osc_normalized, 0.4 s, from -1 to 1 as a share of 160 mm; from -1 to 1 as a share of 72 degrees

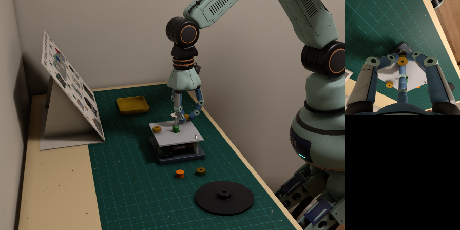R 464 90 78, -1 0 -100, -34 94 0, 19, tips 0 -17 146, 16 8 146, -15 9 146. Base. Camera 779 1306 621, -20 -90 -40, -97 23 -3

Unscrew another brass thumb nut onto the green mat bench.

[0.001, 0.003, 0.019, 0.003, -0.002, 0.021, 0.95, 0.000, 0.000, 0.000, 0.000, 0.000, 0.000, -0.003, -0.003, -0.006, 0.000, 0.000, 0.000]
